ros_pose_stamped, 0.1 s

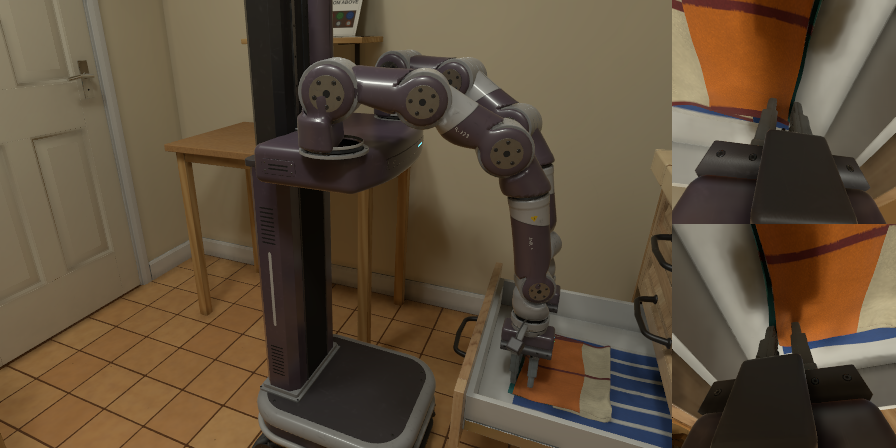R 444 -92 497, 3 0 -100, 100 -1 3, 22. L 448 90 496, 4 0 -100, -100 1 -4, 22. Base. Camera 438 -946 1167, -41 83 -38, 90 44 -2
right_pose: {position: {x: 0.4437, y: -0.0924, z: 0.4967}, orientation: {x: 0.710, y: 0.704, z: 0.012, w: 0.013}}
right_gripper: {position: 0.0220}
left_pose: {position: {x: 0.4481, y: 0.0901, z: 0.4958}, orientation: {x: -0.705, y: 0.709, z: -0.014, w: 0.012}}
left_gripper: {position: 0.0219}
base: {forward: 0.0000, left: 0.0000, turn_left: 0.000}

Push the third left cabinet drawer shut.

right_pose: {position: {x: 0.4352, y: -0.0924, z: 0.5016}, orientation: {x: 0.710, y: 0.704, z: 0.009, w: 0.009}}
left_pose: {position: {x: 0.4398, y: 0.0900, z: 0.5007}, orientation: {x: -0.705, y: 0.709, z: -0.012, w: 0.010}}
base: {forward: -0.0001, left: 0.0000, turn_left: 0.000}
